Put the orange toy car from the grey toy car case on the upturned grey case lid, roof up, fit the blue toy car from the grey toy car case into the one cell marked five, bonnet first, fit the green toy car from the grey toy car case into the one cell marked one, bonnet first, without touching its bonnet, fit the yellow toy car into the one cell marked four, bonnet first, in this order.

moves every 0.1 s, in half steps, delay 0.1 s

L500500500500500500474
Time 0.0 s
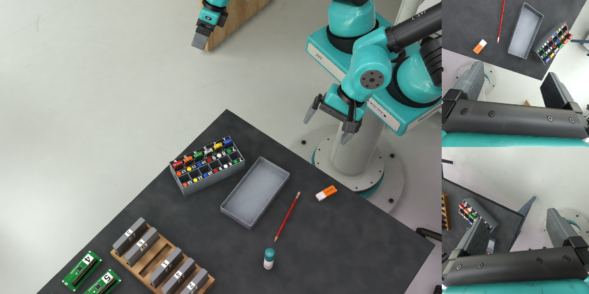C557 R477775527464591479517529594094 L557761433460590482413469539094

L492500500499502501500
L478500496497504500500
L451500493493508498500
L420502491487512501500
L398506492484516501500
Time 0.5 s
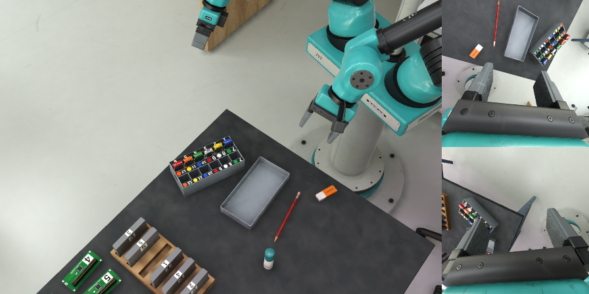C557 R477775527464591479517529594094 L549761431459589480415471544068

L390508494484518501500
L381512499482520500500
L382514503480520502500
L382518509481522503500
L386522514483522502500
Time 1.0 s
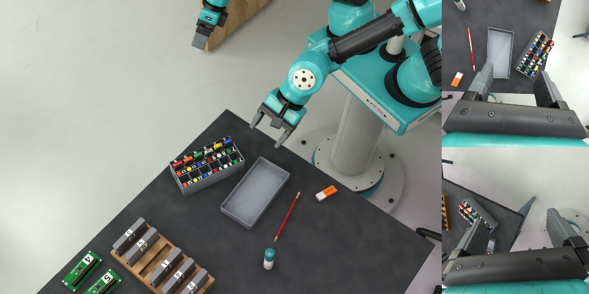C557 R477775527464591479517529594094 L515765431454585473426480565068

L386526519483520502500
L388530525484520503500
L388534531484522503500
L392536535481522503500
L399540540481520503500
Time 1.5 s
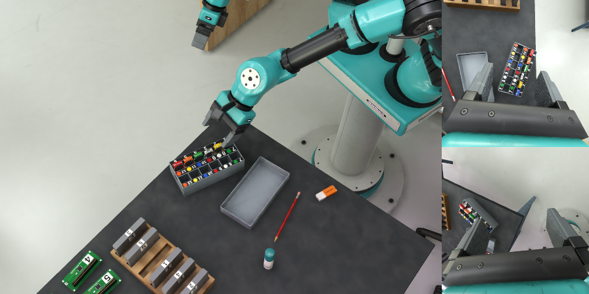C557 R477775527464591479517529594094 L487772437448580471439490579068

L400548544484520503500
L416556541487518504500
L433568536489516502500
L459562523493512501500
L478548512
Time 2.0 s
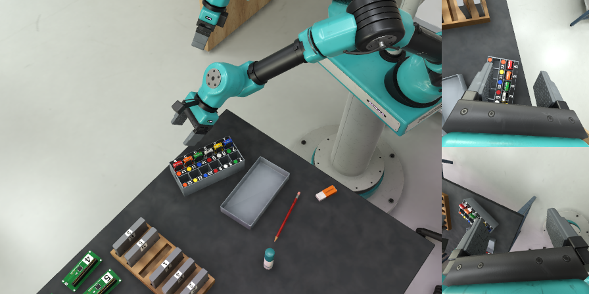C557 R477775527464591479517529594094 L464787448442576469453500588068

L493524504
hold
hold
R500500500500502500464 L501502499499500501465
R500502500497506497500 L502514496
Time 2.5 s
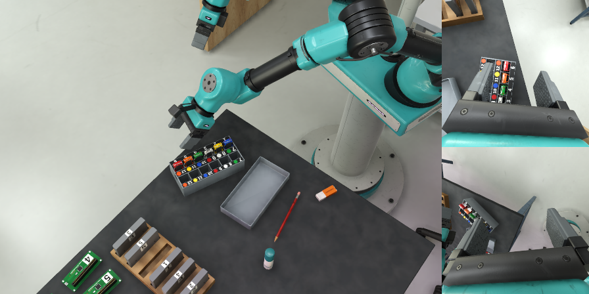C557 R476775527464591479518529594093 L462792449441575470454500589068

R501504499495512494500 L502530490
R500508497489526488500 L504552486
R502510496487538482500 L507564483503498500500
R503512495483546478500 L505566482
R503512492481548476500 L504560486
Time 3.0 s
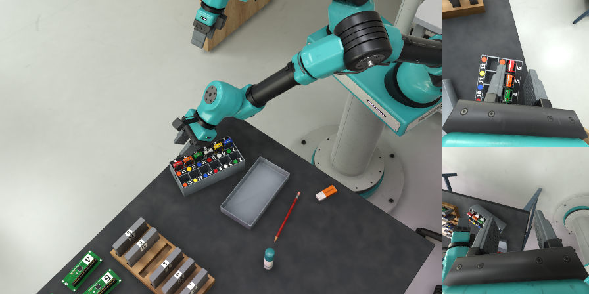C557 R477777526469593479542534584058 L464804445442575469453500588033

R503514492481550476500 L503548492
R505512490483550475500 L503538497500500500488
R506512489483550475500 L501526499
R509512486484550474500 L500516500500500500469
R509510486484550474500
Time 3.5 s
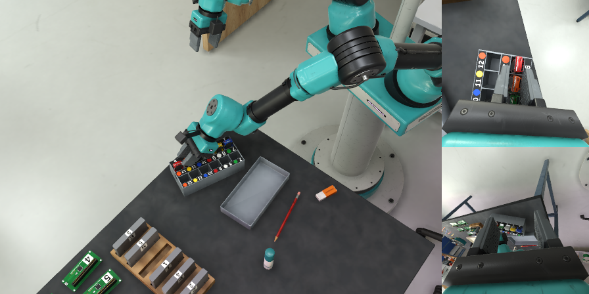C557 R479781523481595474586529543058 L464815444442575469453500588013

R511510485484550474500
R511510482486550472500 L500488500
R512510481486550472500 L500472500
R512508481486548472500 L499450501
R511506479487548471500 L499434501
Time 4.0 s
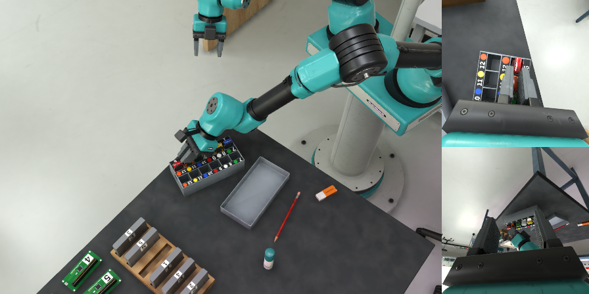C557 R482783518491594467600507494058 L464809444441575469453500588010

R513506475487548471500 L499422499
R513506475487548471500 L500424497
R513504475488548468500 L499432496505500503500
R513504472489548467500 L497444494512502508500
R514502471489546467500 L499464490520506514500
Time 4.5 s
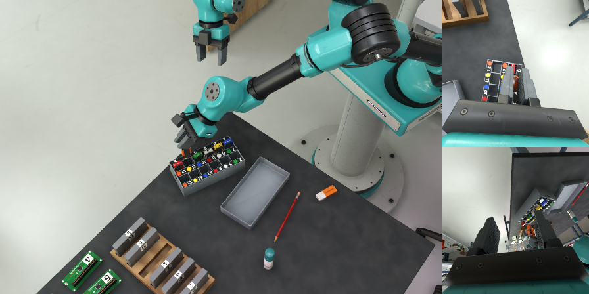C557 R485785511501591458583476450058 L464791443439575473454494589010

R516502470489546467500 L501478486527510518500
R514500468491546465500 L508488485532512517500
R513498470491546465500 L513488488535512515500
R513496467491546465500 L518488490536512513500
R513496464491544463500 L526490493536514510500
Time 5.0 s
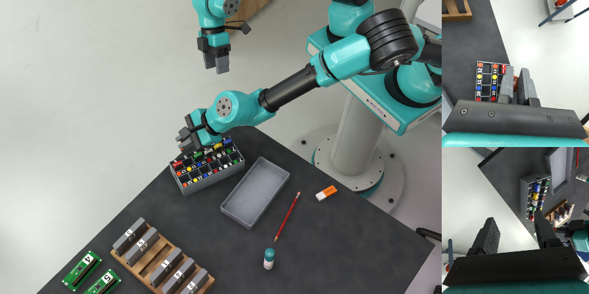C557 R489784503508585449546451426058 L465786440427569498465465587010

R512494465491542463500 L536488495536516508500
R510492464491544463500 L547488495542516505500
R512492462491542460500 L560486498547520501500
R511490461491540460500 L575484497548522497500
R509488459491542460500 L582484499547522495500
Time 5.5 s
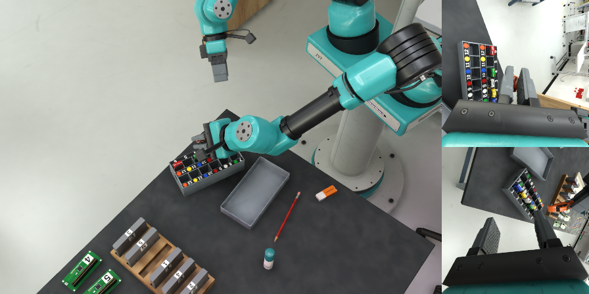C557 R492782492514575436487437423058 L480781439427557538481430568010

R509486459492540459500 L579484499541520492500
R508486461491538457500 L561488499530516492500
R506486459490538456500 L540494499520512493500
R505484458490538456500 L520498501
R505480458491536454500
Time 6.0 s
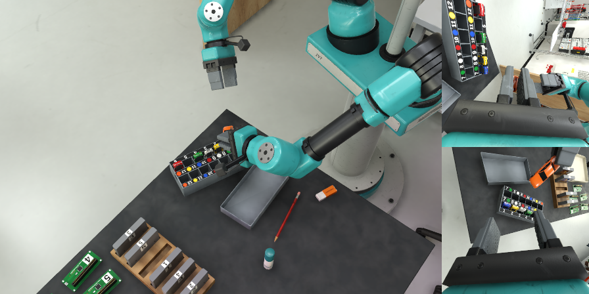C557 R494779482516564425441446440058 L493778439436549559484416551010

R504478459491536454500
R504480459491534454500
R501476459490532453500
R499476457490532453500
R498476456490530453500
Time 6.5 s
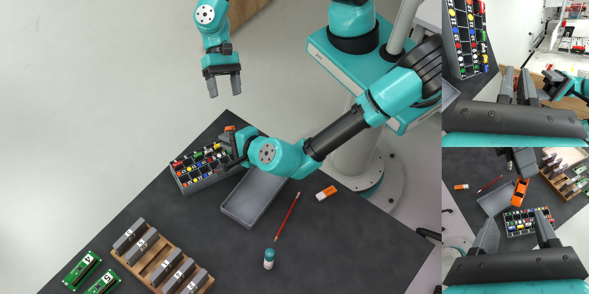C557 R495773470515550415408477469058 L494778439436549560484416551010

R500480452490528453500
R502492445491524457500
R503506441492518467500
R503514452494512481500
R503512470498506491500
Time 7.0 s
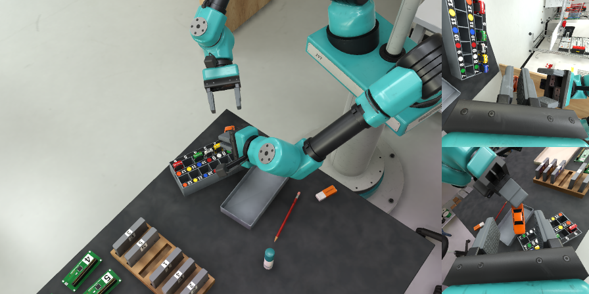C557 R495771454512538408401514493058 L494778439436549560484416551010

R502506487 L500500500
hold
hold
R500514492500500500488
R504528483
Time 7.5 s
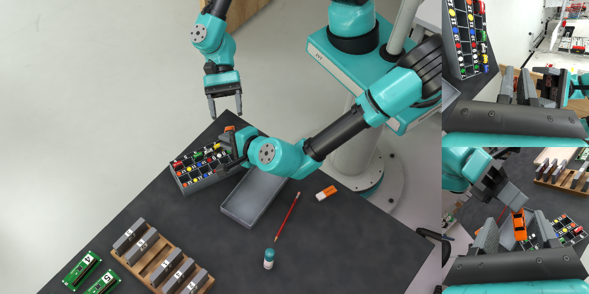C557 R496773452512537408401515494058 L494778439436549560484416551010

R505534479
R505534479500502500500 L500500500
R505526482
R503514489
R500506494
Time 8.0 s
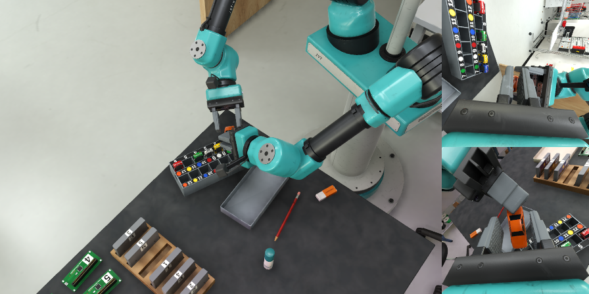C557 R497780447511537408401515494046 L494778439436549560484416551010

hold
hold
R500500500500500500460
R500500500500500500460
R500500500500500500460
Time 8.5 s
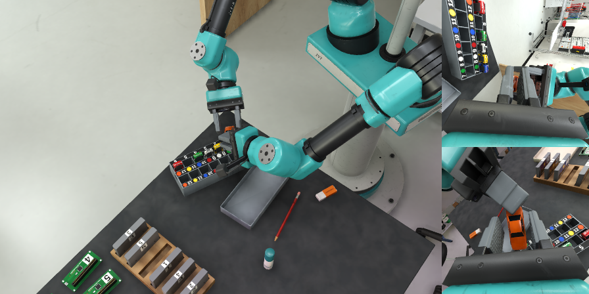C557 R497781446511537408401515494039 L494778439436549560484416551010

R500500500500500500465
hold
hold
L500500500501500501523
hold
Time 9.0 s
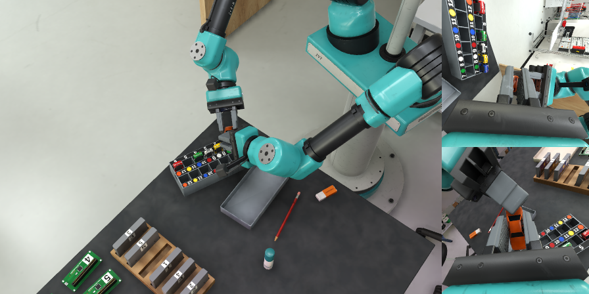C557 R497781446511537408401515495026 L494778439436548560484416551015

hold
hold
hold
hold
R502508514 L499492487
R501518528 L500484473499500499500
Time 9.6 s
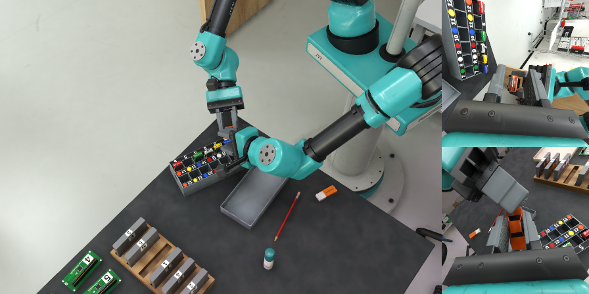C557 R497781447511537408401515494026 L494778438436548560484415551033

R497526527503506497500 L504478459496500501500
R495532510509512498500 L508476449490502504500
R496536471514524498500 L522478443478504506500
R493536439521538497500 L536482441465506509500
R500534431524542497500 L549482438456510510500
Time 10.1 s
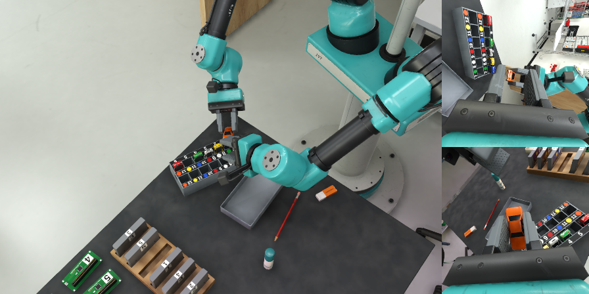C557 R496788448502543410402517506026 L496773427436552556487420559033

R505532437523540496500 L558482432450510510500
R512528444523540496500 L562480431447512510500
R518524454523538496500 L563480433447514510500
R526524460523538496500 L565478431446514508500
R532528466523538496500 L566476433447512504500
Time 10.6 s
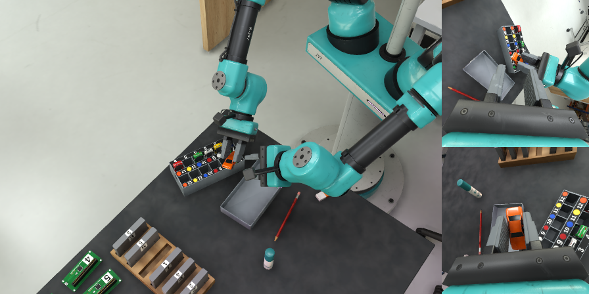C557 R498798431471564429414515548026 L514767407434568532503460592033

R547534471526542496500 L561476440452512503500
R559542476529546496500 L554478449457512501500
R559558485526540496500 L542484463467510500500
R547570493520530498500 L524490479482506500500
R530560497511518501500 L510496491492502500500
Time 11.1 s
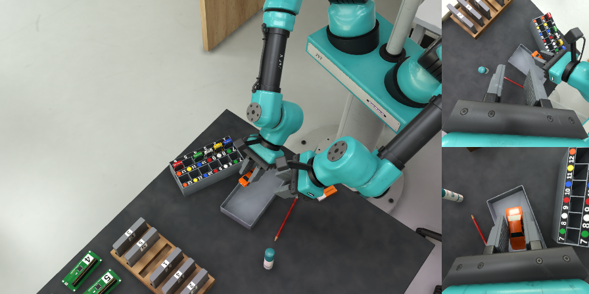C557 R510808425454578457436504577026 L527762394435575512513496599033

R513538499
R501518501 L500500500
R500508500501500499500
hold
hold
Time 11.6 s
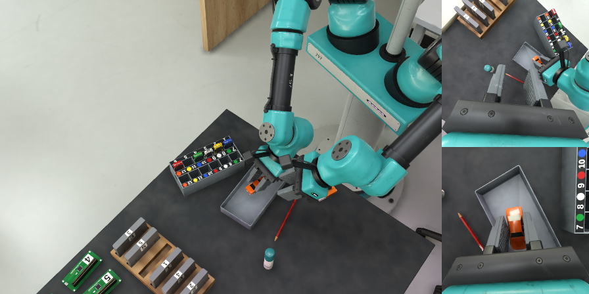C557 R514818425451580466442500582026 L529761393435575509514500599033

R499510501
R497522500
R494536500
R494544500
R497540500
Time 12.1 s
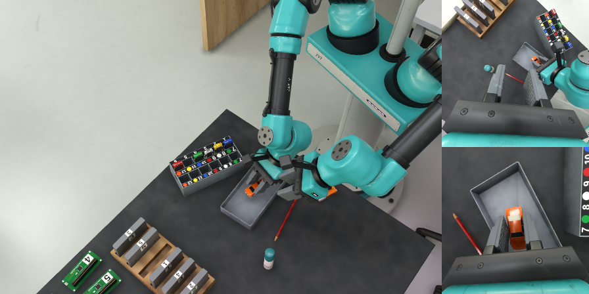C557 R513822425451580466443500582026 L529761393435575509514500599033

R500530500
R500520500
R500512500500500500518
hold
R499502501
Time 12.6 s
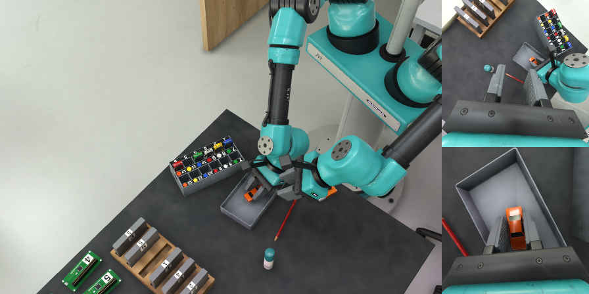C557 R513830425451580466442500582031 L529761393435575509514500599033

hold
hold
hold
R500486500
R500468500
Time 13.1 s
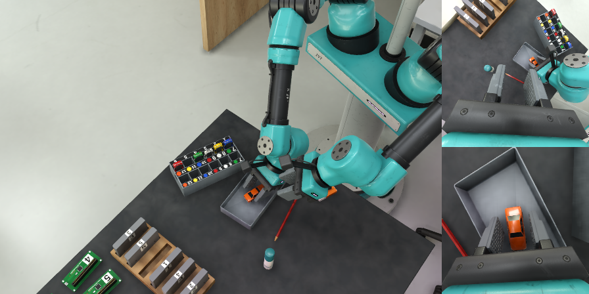C557 R513829425451580466442500582044 L529761393435575509514500599033

R500442500
R501424501
R497420505
R491424516500502500500
R475446541499504501500
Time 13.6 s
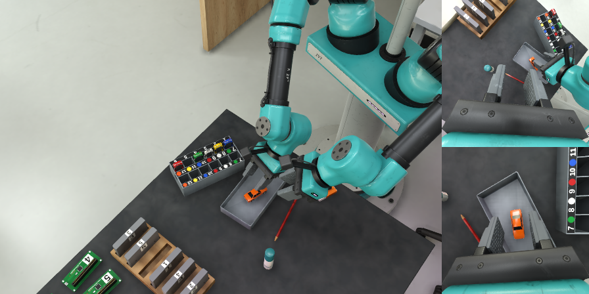C557 R512812426451580466443500582044 L529761393435575509514500599033

R460466566499508501489
R449488584499510501500
R447500591499510501500
R445504592499510501500
R450504585497508503500
